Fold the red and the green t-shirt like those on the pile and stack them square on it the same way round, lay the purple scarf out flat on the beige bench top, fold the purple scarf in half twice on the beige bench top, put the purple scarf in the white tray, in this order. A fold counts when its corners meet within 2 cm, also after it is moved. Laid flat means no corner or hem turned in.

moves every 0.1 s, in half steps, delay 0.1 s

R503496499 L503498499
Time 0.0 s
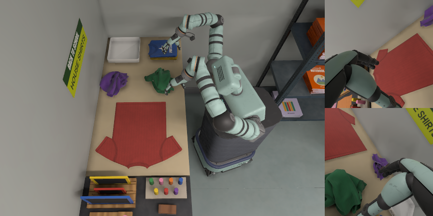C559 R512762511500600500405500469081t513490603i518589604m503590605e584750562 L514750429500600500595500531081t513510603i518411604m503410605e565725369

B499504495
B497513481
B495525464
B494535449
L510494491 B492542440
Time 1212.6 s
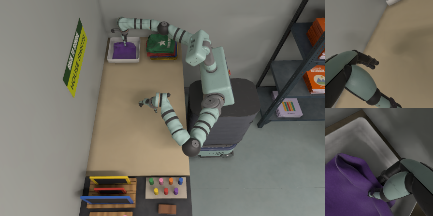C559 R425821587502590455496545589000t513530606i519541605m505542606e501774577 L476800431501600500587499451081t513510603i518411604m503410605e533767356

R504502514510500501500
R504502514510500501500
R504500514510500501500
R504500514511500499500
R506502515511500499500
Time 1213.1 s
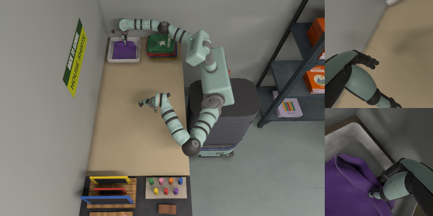C559 R425822592501593463496537593000t513530606i519541605m505542606e501775577 L476800431501600500587499451081t513510603i518411604m503410605e533767356

R504502512510500501500
R504500512508500501500
R506498508506500500500
hold
hold
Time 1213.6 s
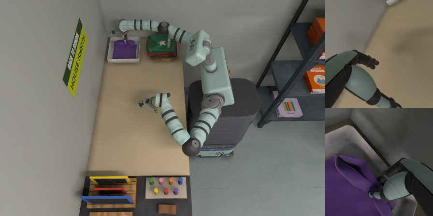C559 R425823595501596471496530595000t513530606i519541605m505542606e501775577 L476800431501600500587499451081t513510603i518411604m503410605e533767356

hold
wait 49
R503500497504500501500
R504506495506500500500
R504508495510500501500
R504508493512500502500
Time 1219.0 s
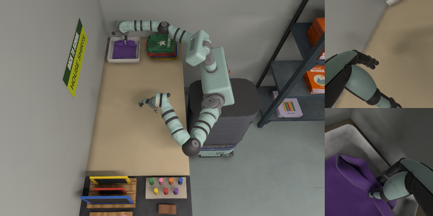C559 R425824595501597474496526596000t513530606i519541605m505542606e501775577 L476800431501600500587499451081t513510603i518411604m503410605e533767356

R505506491513500500500
R503504491511500499500
R502502488
R502500488502500501500
R502500488
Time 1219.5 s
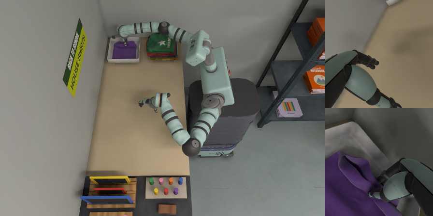C559 R425826592501598482496518598000t513530606i519541605m505542606e502776578 L476800431501600500587499451081t513510603i518411604m503410605e533767356

R503500486
R502498488
R503498491
hold
R503498499
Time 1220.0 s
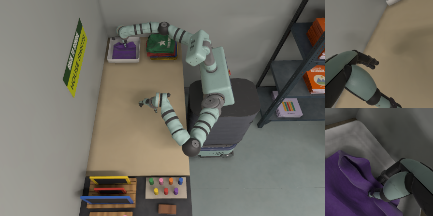C559 R424826590501598483496517598000t513530606i519541605m505542606e501776577 L476800431501600500587499451081t513510603i518411604m503410605e533767356

hold
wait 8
R503498497
R504498495t502520492i498489495m499495496
R504496493t501506497i499503500m499506499
R504496493t500492499i499516501m499513500
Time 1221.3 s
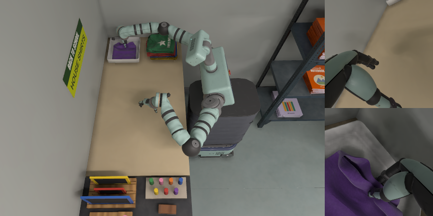C559 R424826589501598483496517598000t513530606i519541605m505542606e501776577 L476800431501600500587499451081t513510603i518411604m503410605e533767356

R502496494t499488499i498517500m499517500
R502494494t499485500i499518500m499514500
R504494493t499492500i499509499
R504496493t500497500i499504500
R503496492
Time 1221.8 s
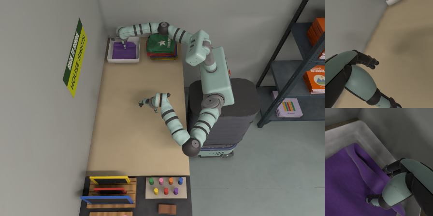C559 R424826588501598483496517598029t513518604i519560605m503560605e501775577 L476800431501600500587499451081t513510603i518411604m503410605e533767356

R502494494
hold
R505496498
hold
hold
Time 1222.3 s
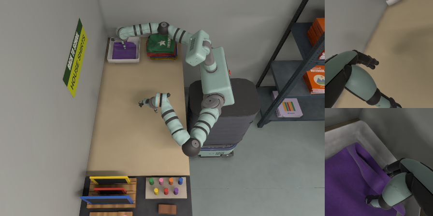C559 R424826586501598483496517598030t513518604i518561605m503561605e501775577 L476800431501600500587499451081t513510603i518411604m503410605e533767356

hold
hold
hold
R502498501
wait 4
R504490501
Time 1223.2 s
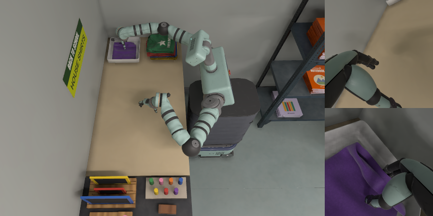C559 R424826587501598483496517598030t513518604i518561605m503561605e501775576 L476800431501600500587499451081t513510603i518411604m503410605e533767356

R505484504
R504478506
R504476506
R505474504
R506474502
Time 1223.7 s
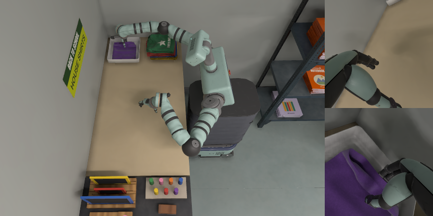C559 R424822588501598483496517598030t513518604i518561605m503561605e501774576 L476800431501600500587499451081t513510603i518411604m503410605e533767356

R504474499
R504472499
R504472499
R504474499
R503480499
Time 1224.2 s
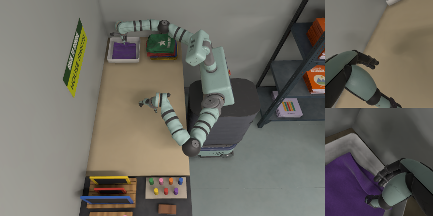C559 R424815588501598482496518598030t513518604i518561605m503561605e501771576 L476800431501600500587499451081t513510603i518411604m503410605e533767356

R503486499
R504492499
hold
R504496499
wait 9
R515486499502496501500
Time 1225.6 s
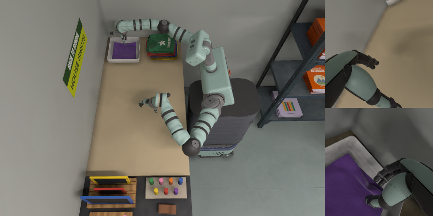C559 R424813588501598483496517598030t513518604i518561605m503561605e501770575 L476800431501600500587499451081t513510603i518411604m503410605e533767356

R526474498502488501500e520482528
R536466500502482501500e529476538
R544464500503480499500e537476540
R547468499503476499500
R549476500502474501500
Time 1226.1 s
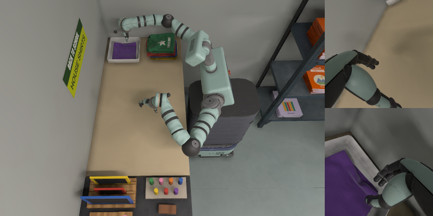C559 R431807588502599485484515598030t513518604i518561605m503561605e509764585 L476800431501600500587499451081t513510603i518411604m503410605e533767356

R551478500500474500500
R555480500500474500500
R558484498502474501500
R555486500503476499500
R545490498503480499500
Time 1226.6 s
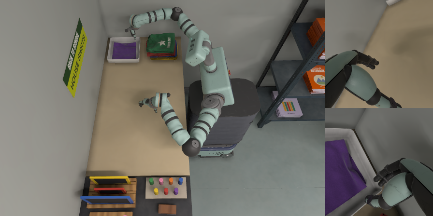C559 R445802588505599488460513591030t513518604i518561605m503561605e524761598 L476800431501600500587499451081t513510603i518411604m503410605e533767356

R532494498500486500500
R517496499
hold
hold
hold
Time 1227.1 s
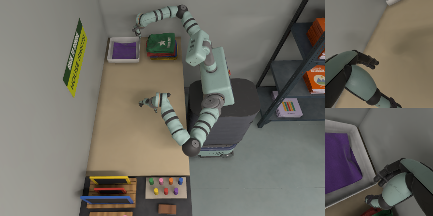C559 R452801588506599490451512586030t513518604i518561605m503561605e531761602 L476800431501600500587499451081t513510603i518411604m503410605e533767356

hold
hold
R500496500
hold
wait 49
B501501500
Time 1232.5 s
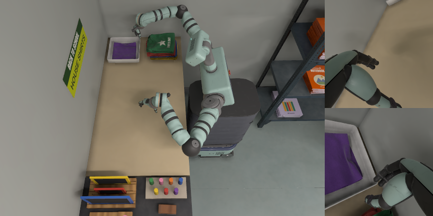C559 R452801588506599489451512586030t513518604i518561605m503561605e531761602 L476800431501600500587499451081t513510603i518411604m503410605e533767356

B501510499
B500522498
B500529498
B500524498
B500511499
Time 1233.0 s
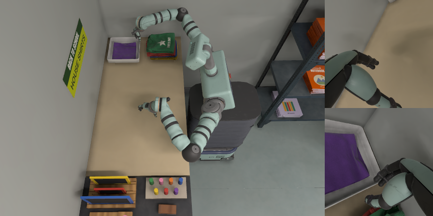C559 R453800577506599490451512586030t513518604i518561605m503561605e532761592 L476800420501600500587499450081t513510603i518411604m503410605e533767346

hold
hold
hold
hold
hold
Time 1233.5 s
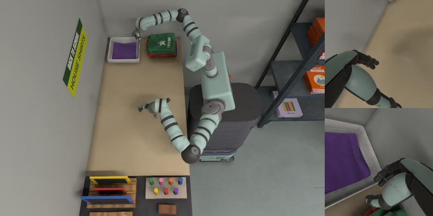C559 R453801579506599489451512586030t513518604i518561605m503561605e532761592 L476800422501600499587499450081t513510603i518411604m503410605e532767346

hold
hold
hold
hold
hold
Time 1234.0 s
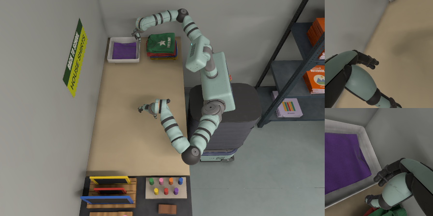C559 R453801579506599489451512586030t513518604i518561605m503561605e532761591 L476800421501600500587499450081t513510603i518411604m503410605e532767346

R490498499500496500500t500506500i500495500m500495500
R475504500498492499500
R466510501497488497500t500506500i500494500m500495500
R460512501497484497500t500505500i500494500m500495500
R459514503496482499500t500504500i500494500m500495500
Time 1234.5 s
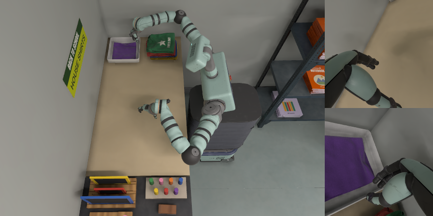C559 R445804579509599488444515581018t513524605i518554606m503555605e526763589 L476800421501600500587499450081t513510603i518411604m503410605e532767346

R461516504496484499500t500504500i500494500m500495500
R465518505496484499500t500504500i500494500m500495500
R467520504496484499500t500504500i500494500m500495500
R469522504496484499500t500505500i500494500m500495500
R471524505496486499500t500505500i500494500m500494500
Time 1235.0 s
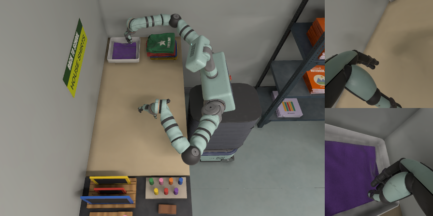C559 R436809580513598486433520572006t513529605i518547606m503549606e520767586 L476800421501600500587499450081t513510603i518411604m503410605e532767346

R472528507496488499500t500505500m500494500
R472530507498492499500t500505500
R476534509498494499500t500503499i500497499m500498499
R479534512499492497500t500506498i499497499m500498499
R487536514499492497500t500505498i499498499
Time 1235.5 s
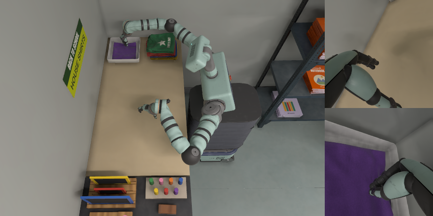C559 R428818582517597484427524565000t513533605i518542605m503542605e513772581 L476800421501600500587499450081t513510603i518411604m503410605e532767346

R493534515t501506499i499497499m500498500
R500526513499498502500t501505499i500497499
R503516510
R502506505t501503499i500499500m501500500
Rt501507498i499493498m501499499
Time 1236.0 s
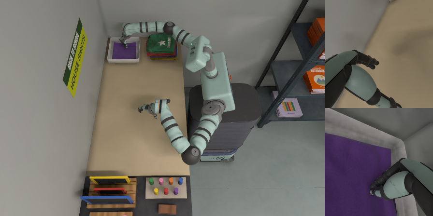C559 R426826586518597484425524562000t512534605i518542605m503541605e511777579 L476800421501600500587499450081t513510603i518411604m503410605e532767346

Rt501508497i499492497m500498499
Rm500498499
R504496499
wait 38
R504496501
R504496506
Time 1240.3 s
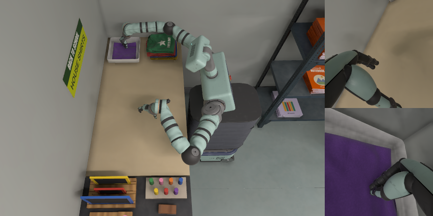C559 R426826586518597484425524562000t512534604i518540605m504541605e511777579 L476800421501600500587499450081t513510603i518411604m503410605e532767346

R503496510
R502498511
R504498512
R504496512
R504496512
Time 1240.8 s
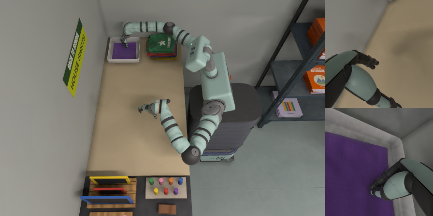C559 R426827589518597484425524562000t512534604i518540605m504541605e511778579 L476800421501600500587499450081t513510603i518411604m503410605e532767346

R502496511
R502496511
R504496512
R504496512
R504496512
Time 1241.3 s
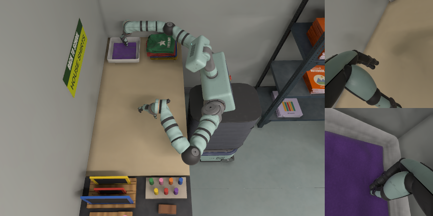C559 R426827592518597484425524562000t512534604i518540605m504541605e511778579 L476800421501600500587499450081t513510603i518411604m503410605e532767346

R505498510
R505498510
R503496510
R502496505
R504496501
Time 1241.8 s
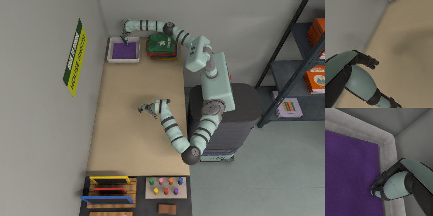C559 R426827596518597484425524562000t512534604i518540605m504541605e510779579 L476800421501600500587499450081t513510603i518411604m503410605e532767346

hold
hold
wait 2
R506496496
hold
R505496498
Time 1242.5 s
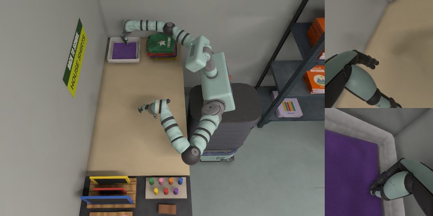C559 R426827596518597484425524562000t512534604i518540605m504541605e511779579 L476800421501600500587499450081t513510603i518411604m503410605e532767346

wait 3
R503498499
hold
R505498498
R505500498
hold
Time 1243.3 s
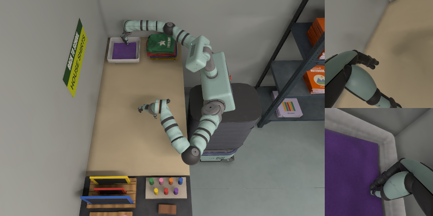C559 R427827596518597484425524562000t512534604i518540605m504541605e511779580 L476800421501600500587499450081t513510603i518411604m503410605e532767346

hold
hold
R505498498
R505500498
hold
hold
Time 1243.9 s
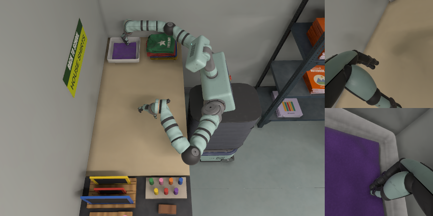C559 R427828595518597484425524562000t512534604i518540605m504541605e511779580 L476800421501600500587499450081t513510603i518411604m503410605e532767346

R503498499
R503500499
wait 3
R505500498
hold
hold
R503500499
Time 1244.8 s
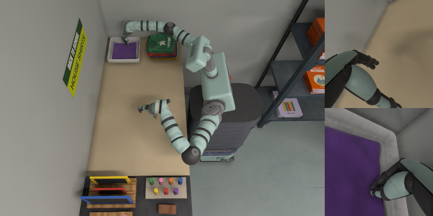C559 R427828595518597484425524562000t511534605i518539605m504540605e511779580 L476800421501600500587499450081t513510603i518411604m503410605e532767346

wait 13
R505490498
R506482496
R508474496
R512470496
R516476495
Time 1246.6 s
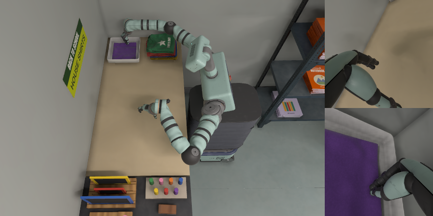C559 R428825595518597484425524562000t511534605i518539605m504540605e512778581 L476800421501600500587499450081t513510603i518411604m503410605e532767346

R518486496
R522492497501500498500
R528494497t502504499i499500500m500501500
R535494497i499500500
R537494498t501504499i501500500m500500499
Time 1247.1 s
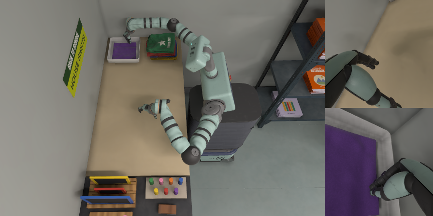C559 R435822594519597485426524562000t512534605i517541605m504541605e519775587 L476800421501600500587499450081t513510603i518411604m503410605e532767346

R532496498i501498499
R526496498
R517500499i500499499m500499500
R509506503t501503499
R506516506i500501500
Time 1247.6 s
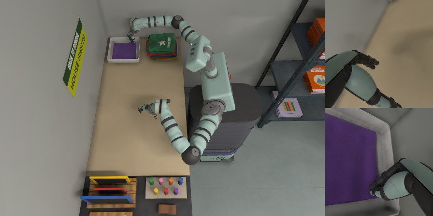C559 R440822594519597485426524562000t512534605i518540605m504541605e525773590 L476800421501600500587499450081t513510603i518411604m503410605e532767346

R506522508
R504518508
R502514505t501508497i499495498m500498499
hold
R502498501
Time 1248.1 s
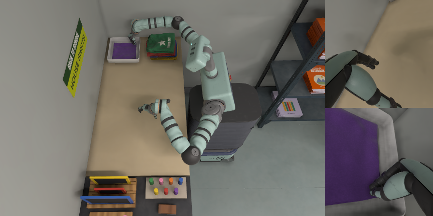C559 R441828596519597484426525562000t511534604i518539604m503540604e525775591 L476800421501600500587499450081t513510603i518411604m503410605e532767346

Rt502508498i499495498
R503498499
hold
hold
R503500499
hold
hold
R503502499
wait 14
R504502499
hold
R503502499
hold
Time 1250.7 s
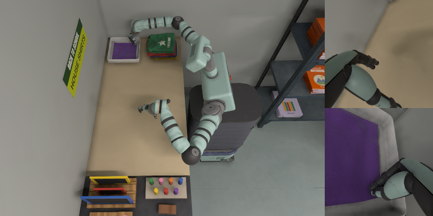C559 R441828596519597484426525562000t510534605i518538604m503539604e525776591 L476800421501600500587499450081t513510603i518411604m503410605e532767346

hold
hold
hold
hold
hold
R503500499
hold
R503502499
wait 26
R503496499
R503484499
R501472498t503508497
R502462494499500502500
R503460491
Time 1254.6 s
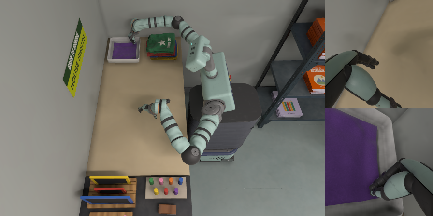C559 R440826596519597484426525562000t511534605i518538604m503540604e525775591 L476800421501600500587499450081t513510603i518411604m503410605e532767346

R501470484
R502482475t503508498
R503488465t503506499i500499500m500499500
R502488456i499500500
R503490448t502503499i500502500m500501500
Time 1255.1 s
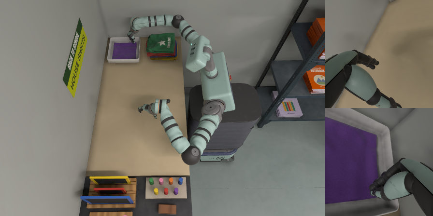C559 R440819590518597484425524562000t511534605i518538604m503540605e525772591 L476800421501600500587499450081t513510603i518411604m503410605e532767346

R503492442
R504492440
R504492440t502504499m500499500
R505494442
R504496446
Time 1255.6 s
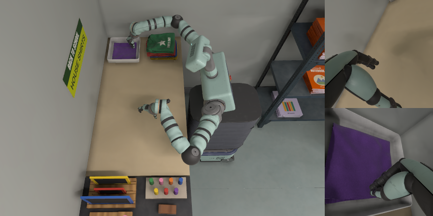C559 R441818575518597484425524562000t511534605i518539605m503541605e523771589 L476800421501600500587499450081t513510603i518411604m503410605e532767346

R504502451t501504499
R507510456t501503499i501502501
R507512467
R505508479
R504504489
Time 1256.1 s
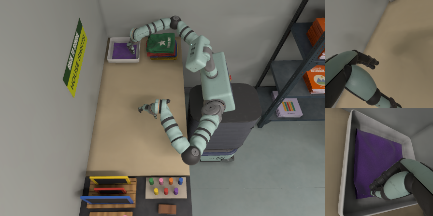C559 R442820562518597484425524562000t511534605i518541605m503541605e520772587 L476800421501600500587499450081t513510603i518411604m503410605e532767346

hold
Ri499499499
hold
Rt501504499i499498499
hold
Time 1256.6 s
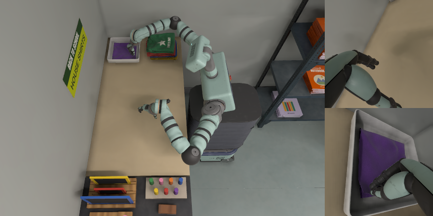C559 R442820561518597484425524562000t511535604i518541605m503541605e520772587 L476800421501600500587499450081t513510603i518411604m503410605e532767346

R500496500
hold
hold
R502498501
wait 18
Ri500498499
hold
hold
hold
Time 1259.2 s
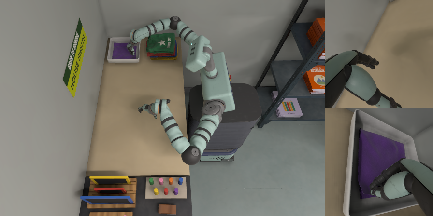C559 R442821561518597484425524562000t511535604i518542605m503541605e520772586 L476800421501600500587499450081t513510603i518411604m503410605e532767346

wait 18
R503500497
R504504495
R504508493
R507510492
R506512494
R504512495
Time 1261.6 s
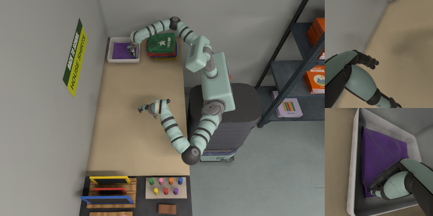C559 R442823560519597484425524562000t511535604i518542605m503541605e520773587 L476800421501600500587499450081t513510603i518411604m503410605e532767346

R504512495
R503512497t501507498i499493498m500497499
R503510499
R503506499
Rm501498499
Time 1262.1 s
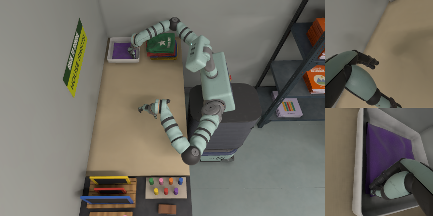C559 R443827559519597484425524562000t511535604i518540605m503541605e519774587 L476800421501600500587499450081t513510603i518411604m503410605e532767346

Rt502508498i499494498
hold
hold
Rt502508497m500497499
R503498499
Rt502508497
R503500499
hold
hold
hold
R502500501
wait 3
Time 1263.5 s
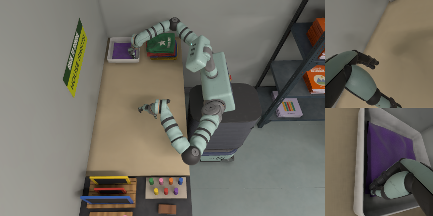C559 R443828559518597484425524562000t511535605i519539604m503540605e519775587 L476800421501600500587499450081t513510603i518411604m503410605e532767346

R503500499
hold
hold
hold
hold
hold
hold
hold
hold
hold
hold
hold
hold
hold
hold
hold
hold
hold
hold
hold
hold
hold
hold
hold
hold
R504502499
hold
R502500501
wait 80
R502492501
R502486501
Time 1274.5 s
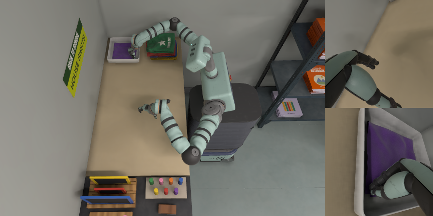C559 R443828559519597484425524562000t511535605i519539604m503540605e519774587 L476800421501600500587499450081t513510603i518411604m503410605e532767346

R499478502
R501472503
R501474504
R500476506
R499478510
